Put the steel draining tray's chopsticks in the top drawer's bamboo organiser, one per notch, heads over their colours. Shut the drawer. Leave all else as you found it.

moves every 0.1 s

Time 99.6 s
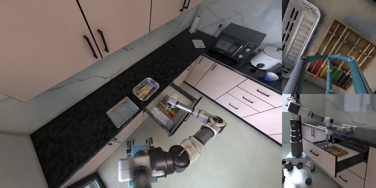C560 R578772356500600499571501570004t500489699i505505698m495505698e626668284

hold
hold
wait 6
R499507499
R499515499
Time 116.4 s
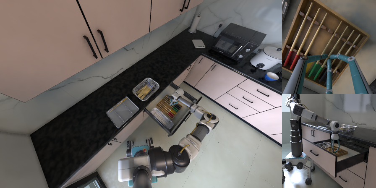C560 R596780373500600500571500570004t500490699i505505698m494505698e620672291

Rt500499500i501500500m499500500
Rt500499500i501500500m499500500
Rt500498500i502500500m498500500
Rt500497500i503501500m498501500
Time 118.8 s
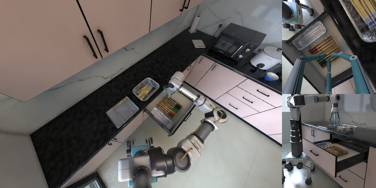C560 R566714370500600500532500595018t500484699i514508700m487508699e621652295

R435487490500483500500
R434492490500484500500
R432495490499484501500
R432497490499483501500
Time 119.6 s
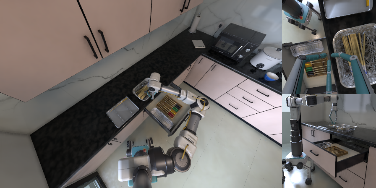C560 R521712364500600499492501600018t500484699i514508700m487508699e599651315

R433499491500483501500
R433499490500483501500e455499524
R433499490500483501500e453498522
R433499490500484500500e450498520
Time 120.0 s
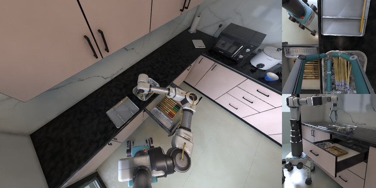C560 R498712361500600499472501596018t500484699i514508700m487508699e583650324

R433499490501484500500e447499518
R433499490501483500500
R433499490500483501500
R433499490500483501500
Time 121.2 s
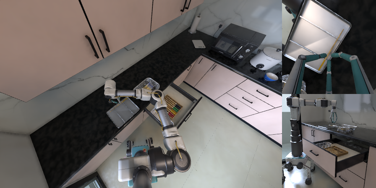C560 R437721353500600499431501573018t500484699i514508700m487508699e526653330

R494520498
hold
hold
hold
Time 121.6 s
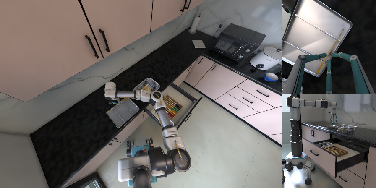C560 R436725353500600499431500573018t500484699i514508700m487508699e525656329

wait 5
R500500499
hold
hold
hold
R499506499
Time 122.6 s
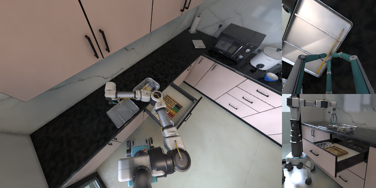C560 R436725353500600499431500573018t500484699i514508700m487508699e525656329

R499513499501500500500
R499518499
R499517499
R499515499
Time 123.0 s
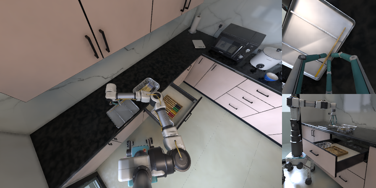C560 R436730353500600500431500573018t500484699i514508700m487508699e525659329

R499512499
R499508499
hold
hold
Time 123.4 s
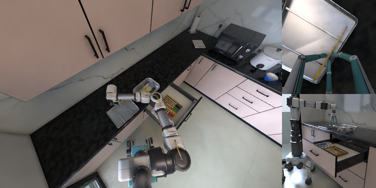C560 R436734353500600500431500573018t500484699i514508700m487508699e525661329

hold
Rt500502500i497498500m502499500
Rt500504500i495497500m504498500
Rm504498500
Rt500504500m503498500
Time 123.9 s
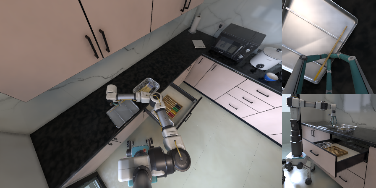C560 R436734353500600500431500573010t500488699i509506700m490506699e525661329

Rt500502499i496497498m503498498
Rt500506498i491495496m508495497
hold
Rt500506498i496496498m504496498
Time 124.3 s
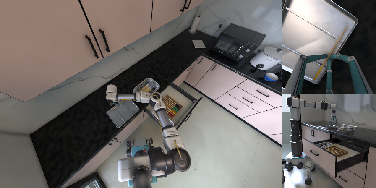C560 R436734353500600500431500573004t500489699i505504698m494504698e525661329

Rt500507498m503496499
Ri497495499
hold
hold
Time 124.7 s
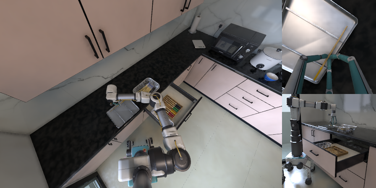C560 R436734353500600500431500573004t500489699i505504698m494505698e525661329

R500488499
R501475499t500506498i498494498m502495498e499484502
R507459499501501499500
R516450500500503499500
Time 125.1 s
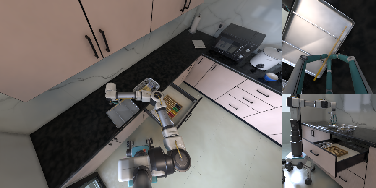C560 R438725353500600501432500573004t500489699i505504698m494504698e526656329

R532452501500508500500
R546460503500514500500
R558475504500518500500e555489505
R563487504500519499500i499495499m501495499e559494502
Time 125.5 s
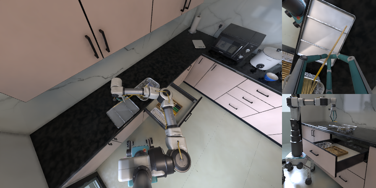C560 R454712355500600501445499583004t500488699i505504698m494504698e540650332

R566495504499519499500e561499499
R566498504499519499500e561502496
R566499504499519499500e560503493
R566499504500519499500e561503489
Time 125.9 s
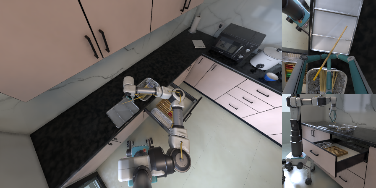C560 R477712356500600500465500594004t500488699i506504698m494504698e561650330

R566499504500519499500e559502486
R566499504500519500500e559502482
R566499504499519500500e555502480
R566499504499519500500e554502477
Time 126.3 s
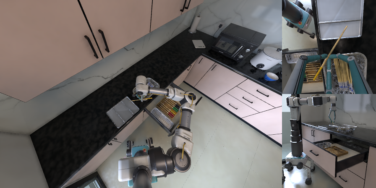C560 R500712358500600500488500599004t500488699i506504698m494504698e582650325

R566499504500519499500e551502475
R565499504500519499500e550502472
R565499504500519499500e546501471
R566499504500519499500
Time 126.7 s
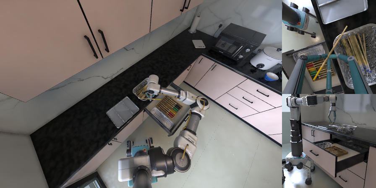C560 R523712360500600500511500599004t500488699i506504698m494504698e599651315

R566499504500519499500
R566499504500519499500
R566501504500519499500
R566504504500519499500
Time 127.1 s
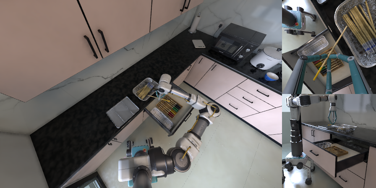C560 R546713362500600500533500594004t500488699i506504698m494504698e613651304

R565510504500519499500e531502465
R563515504500519500500
R560524504500519500500
R556532503500519499500
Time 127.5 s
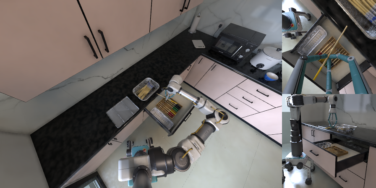C560 R568719364500600499554501584004t500488699i506504698m494504698e623653293

R549541503500519500500
R542547502500518500500
R534554502500514500500
R526559501501509499500
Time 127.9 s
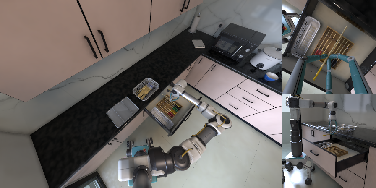C560 R582737365500600498570501572004t500488699i506504698m494504698e627658286

R518562500e501515497
R511564500e498515501
R506563499
R502561499
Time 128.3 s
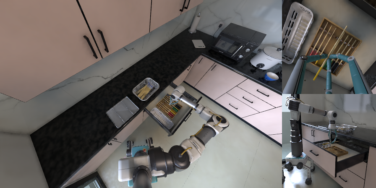C560 R587759365500600499571501570004t500488699i506504698m494504698e626663285

R500552499
R499540499
R499523499
hold
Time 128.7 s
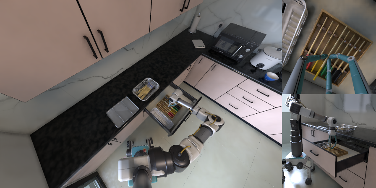C560 R587773365500600499571500570004t500488699i506504698m494504698e624668287

hold
R499499499500500500500
hold
hold
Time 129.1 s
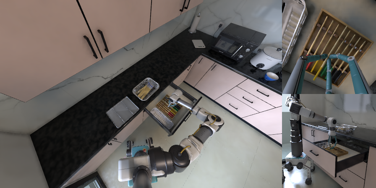C560 R587773365500600499571500570004t500488699i506504698m494504698e624669287

R499498499
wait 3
R499507499
R499515499
R499520499501500500500
R499517500
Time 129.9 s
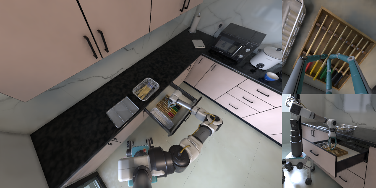C560 R587777365500600499571500570004t500488699i506504698m494504698e623670288

R499510499
hold
hold
R499500498
hold
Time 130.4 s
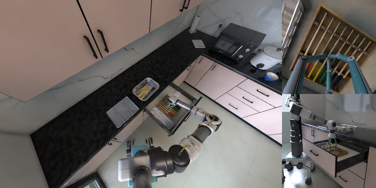C560 R587780365500600500571500570004t500489699i506504698m494504698e623671288

Rt500505498i500496499m500496499
Rt500502500i500499500m500499500
Rt500499500i501500500m499500500
Rt500498500i501500500m499500500
Rt500498500i502500500m498500500
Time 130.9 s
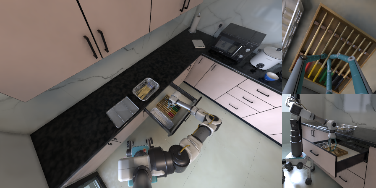C560 R587780365500600500571500570007t500487699i506505698m493505698e623671288

Rt500498500i503501500m497501500
Ri503501500m497501500
Rt500500499
Rt500501500
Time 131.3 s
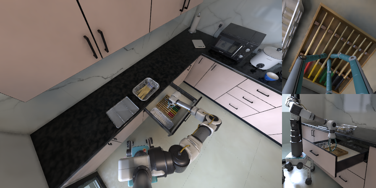C560 R587780365500600500571500570012t500485699i509506698m490506698e623671288

Rt500500501i503501500m498501500
Rt500499501i503501501m497501501
Ri503501501
Rt500499500m498501501
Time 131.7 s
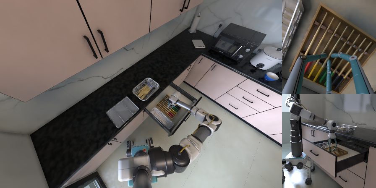C560 R587780365500600500571500570016t500485699i512507699m487507699e623671288

hold
hold
hold
R499486499
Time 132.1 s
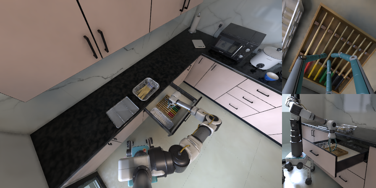C560 R587780365500600500571500570017t500485699i513507699m487508699e623671288

R499472499500499500500
R500455500500497500500e508482494
R500445499501494500500i501500500e509478493
R503442496501488499500
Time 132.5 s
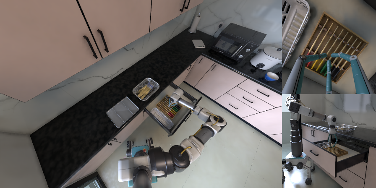C560 R587765365500600501568499573018t500485699i513507699m487508699e626666285

R506443492501482499500
R512446487501478498500
R517450483502477499500
R524457477502477499500
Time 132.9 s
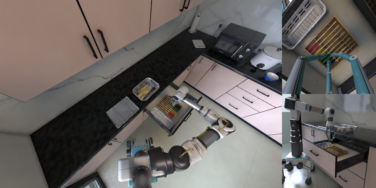C560 R592747361501600504547496588018t500485699i514508699m487508699e631659278

R530464472502477499500
R535473467502477499500
R538481465502477499500
R540489463502477499500
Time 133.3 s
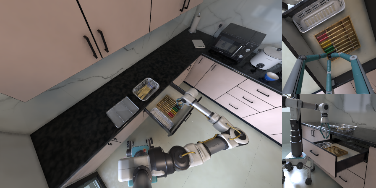C560 R604738350501600507521493597018t500485699i514508699m487508699e637655262

R541494463502477499500
R541497462502477500500
R542498462502477500500
R542498462502477500500
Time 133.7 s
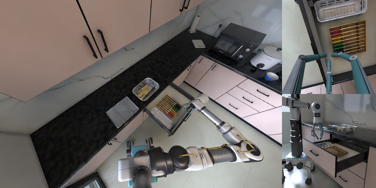C560 R617738339499600510497490599018t500485699i514508699m487508699e640650244

R542498463502477500500e501491454
R541499463502477500500e499493456
R541502463502477501500e498496459
R539511465502477501500
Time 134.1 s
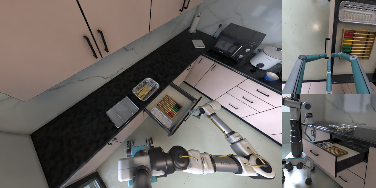C560 R633739326495599512467487593018t500485699i514508699m487508699e640648228

R535521468502477501500
R526534477502476501500
R517544485502477501500
R507551494502478501500
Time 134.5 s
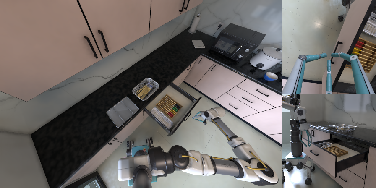C560 R641752319490599512443484580018t500485699i514508699m487508699e639647223

R501553499502481501500e503510524
R495548504502487500500
R491540507
R487526511
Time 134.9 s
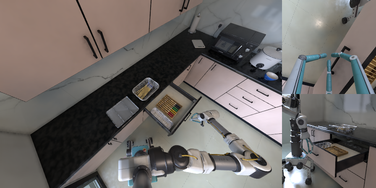C560 R640768320488598512431483571018t500485699i514508699m487508699e640650230

R483514514
R481504518500500500500
R478500520
R473499525i500502500
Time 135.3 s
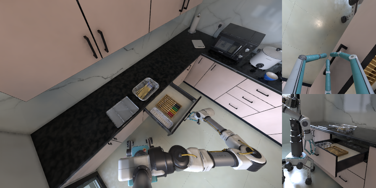C560 R634770326488599512432483571016t500485699i513502698m487502698e640651237

R467499531m499506501
R463499536i501508502m499508502
R462499537502500501500i501509502m499509502
R462500537503500502500
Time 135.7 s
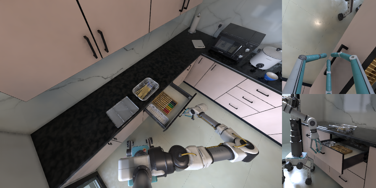C560 R624770336487598512431483571017t500485699i514506699m487506699e640653247

R462500536504500504500i500507501m499507501
R463500536505500505500m498505501
R463499535506500505500
R463499535506500505500
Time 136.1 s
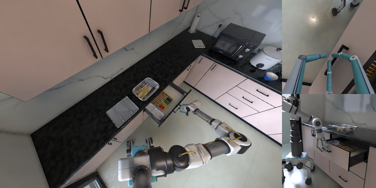C560 R611771350482597518433475569019t500485699i514509700m487509700e638656256

R463499536506500505500
R462499537506500505500m498503501
R462498537506500505500i501503500
R462498536506500505500
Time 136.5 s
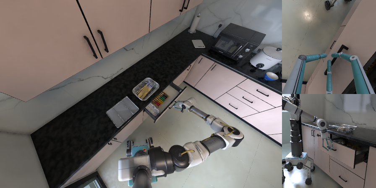C560 R598771363477594524434467567019t500485699i513509699m487509700e636659265

R463498536505500506500
R463498536505500506500
R463498536506500505500i501503501e487509530
R462498537506500505500e486507530
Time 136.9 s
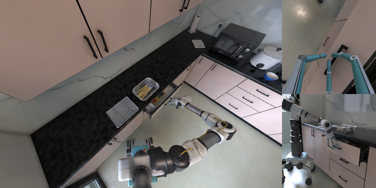C560 R586771375471591529436459565018t500485699i513508699m487508700e632662274

R462498536506500505500
R464497535m498504501
R466497533503500502500i501504501
R469497530
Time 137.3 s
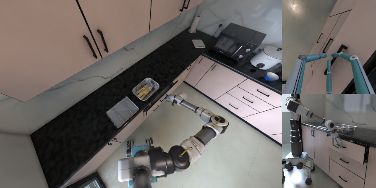C560 R575771386467589533438454563019t500485699i514508700m486508700e627664283

R473497525i501503501
R478497520
R483497515
R487497511
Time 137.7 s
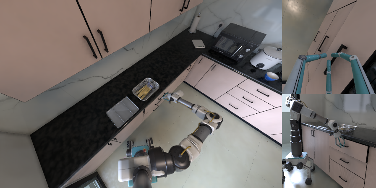C560 R568771393467589533438454563018t500485699i514508700m486507700e622666290

hold
Rm498504500
Ri500499499m500500499
Ri500497499m501497499
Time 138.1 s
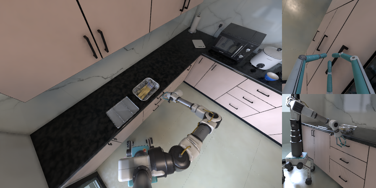C560 R567770394467588533438453563022t500485699i514510700m485511700e621666292

hold
Ri500499500m501497500
R500499498
hold
